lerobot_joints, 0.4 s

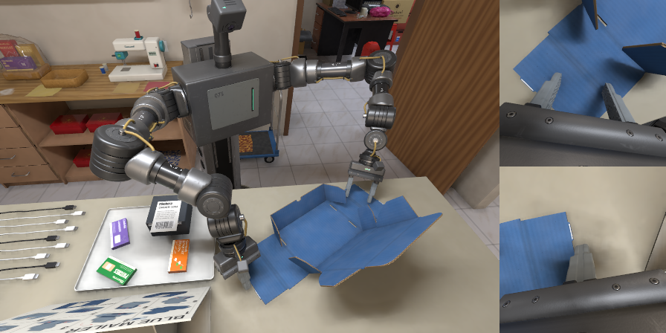R joints 108 29 -123 92 -52 -7 -33, 661 -252 855, 42 3 -91, 8 -100 1, 0. L joints 108 46 -124 103 -36 4 -83, 596 252 858, 33 -40 -85, -78 -63 0, 66. Torso joints 630. Base. Camera 905 -374 1544, -64 36 -68, 50 87 -1
{"right_j1.pos": 107.5, "right_j2.pos": 29.2, "right_j3.pos": -123.1, "right_j4.pos": 91.8, "right_j5.pos": -52.1, "right_j6.pos": -6.9, "right_j7.pos": -32.6, "right_grip.pos": 0, "left_j1.pos": 107.8, "left_j2.pos": 46.3, "left_j3.pos": -123.6, "left_j4.pos": 103.2, "left_j5.pos": -36.2, "left_j6.pos": 4.4, "left_j7.pos": -83.0, "left_grip.pos": 60, "t1.pos": 629.7, "forward.pos": 0.0, "left.pos": 0.0, "turn_left.pos": 0.0}

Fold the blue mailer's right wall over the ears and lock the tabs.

{"right_j1.pos": 108.0, "right_j2.pos": 29.5, "right_j3.pos": -122.7, "right_j4.pos": 91.7, "right_j5.pos": -50.8, "right_j6.pos": -4.9, "right_j7.pos": -32.0, "right_grip.pos": 0, "left_j1.pos": 106.7, "left_j2.pos": 45.7, "left_j3.pos": -123.8, "left_j4.pos": 102.6, "left_j5.pos": -35.5, "left_j6.pos": 4.0, "left_j7.pos": -83.5, "left_grip.pos": 60, "t1.pos": 629.7, "forward.pos": 0.0, "left.pos": 0.0, "turn_left.pos": 0.0}
